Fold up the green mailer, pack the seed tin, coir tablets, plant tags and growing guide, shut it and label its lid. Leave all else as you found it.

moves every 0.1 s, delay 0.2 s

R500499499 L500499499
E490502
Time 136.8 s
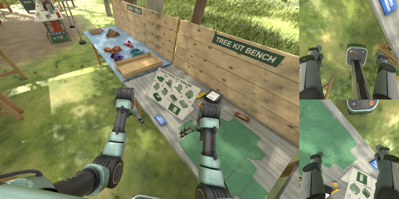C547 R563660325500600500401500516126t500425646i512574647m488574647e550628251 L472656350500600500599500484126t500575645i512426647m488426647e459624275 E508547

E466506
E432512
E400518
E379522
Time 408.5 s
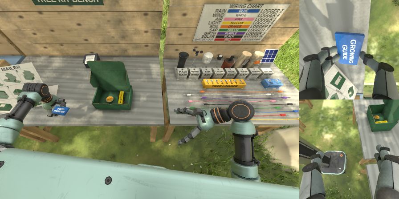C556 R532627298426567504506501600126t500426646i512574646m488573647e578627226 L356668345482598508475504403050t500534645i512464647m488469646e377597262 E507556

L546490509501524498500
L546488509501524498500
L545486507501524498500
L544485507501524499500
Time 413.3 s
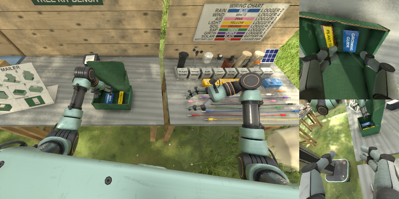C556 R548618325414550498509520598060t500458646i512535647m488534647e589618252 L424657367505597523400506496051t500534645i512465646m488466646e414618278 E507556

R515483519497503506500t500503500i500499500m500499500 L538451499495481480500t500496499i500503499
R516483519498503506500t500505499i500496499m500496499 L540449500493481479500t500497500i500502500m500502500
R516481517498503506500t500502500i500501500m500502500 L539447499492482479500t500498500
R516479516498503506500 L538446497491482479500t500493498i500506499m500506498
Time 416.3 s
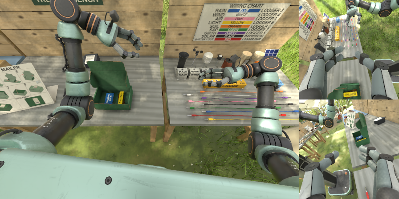C556 R562601342405532504514529595049t500466645i512532646m488532646e597606266 L487569354581558501486521403028t500523646i512478647m488478647e430599306 E507556

B517542508
B521552510
B524558512
B525561513
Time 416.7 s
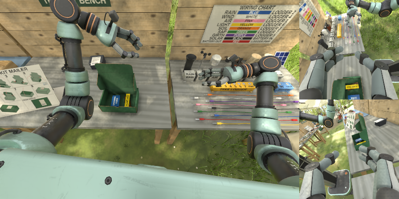C556 R562601342405532504514529595049t500466645i512532646m488532646e598606265 L486569354581558501486521403028t500523646i512478647m488478647e431599305 E507556

B525563513
B526564513
B525561512
B523557511
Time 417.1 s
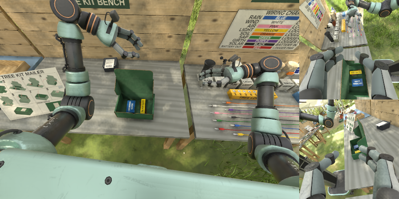C556 R563601342405532504514529595049t500466645i512532646m488532646e600606264 L487569354581558501486521403028t500523646i512478647m488478647e433599304 E507556

B520551510
B517541509
B514532507
B509521504
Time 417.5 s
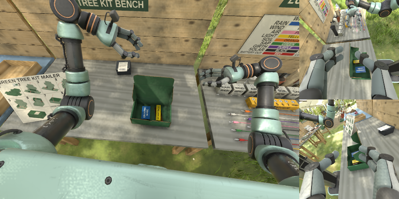C557 R563601341406533503514529595049t500466645i512532646m488532646e601606264 L487570354582558501486521403028t500523646i512478647m488478647e434599304 E507556

B504511502
hold
hold
L501499498
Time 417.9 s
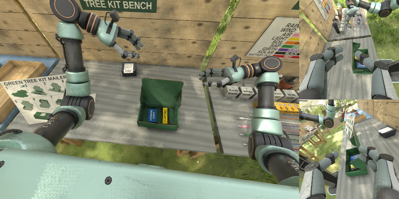C557 R563601341406533503514529595049t500466645i512532646m488532646e599606265 L487569353582558501486521403028t500523646i512478647m488478647e431599305 E507556

hold
hold
hold
hold
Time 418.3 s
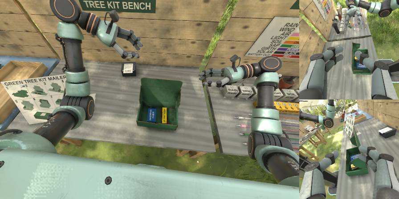C556 R563601342405532504514529595049t500466645i512532646m488532646e597606267 L487569354581558501486521403028t500523646i512478647m488478647e429599306 E507556

hold
hold
hold
R499500499 L499500499
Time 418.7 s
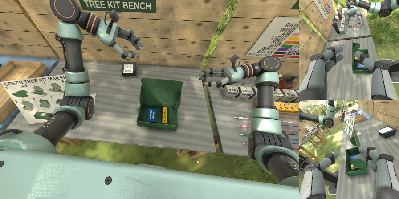C556 R563601342405532504514529595049t500466645i512532646m488532646e597606266 L487569354582558501486521403028t500523646i512478647m488478647e430599306 E507556

R499505499e499505502 L499505499e501506501
R499513499e499513502 L499513499e501514501
R500521499e499520502 L500521499e501521500
R500526499e498523501 L500526499e500525498
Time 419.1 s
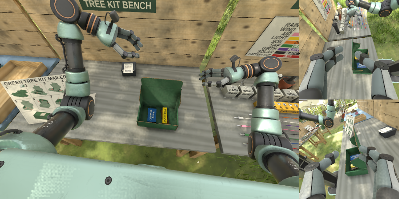C556 R563601342405532504514529595049t500466645i512532646m488532646e597605266 L487570354582558501486521403028t500523646i512478647m488478647e430598306 E507556

R499525499e498523501 L500526499e500525498
R499523498e498522501 L499523498e500523499
R499520498e499521502 L499520498e501521501
R500520498e499521502 L499520498e501521501
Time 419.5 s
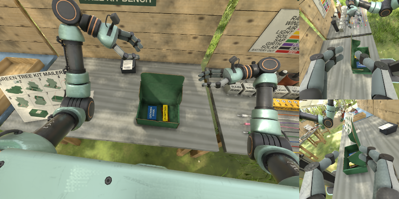C556 R562603342405532504514529595049t500466645i512532646m488532646e597605266 L487571354582558501486521403028t500523646i512478647m488478647e430599305 E507556

R500520499e499521503 L499520499e501521501
R500520499e499521502 L500520499e501521501
R499517499e499521503 L500517499e501519503
R499510499e500516503 L499510499e502513504
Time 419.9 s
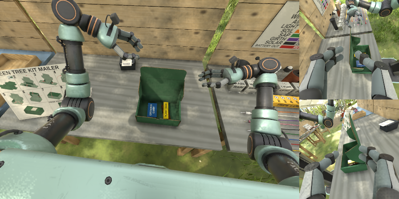C556 R563603342405532504514529595049t500466645i512532646m488532646e597605266 L487571354582558501486521403028t500523646i512478647m488478647e430599305 E507556

hold
hold
hold
hold
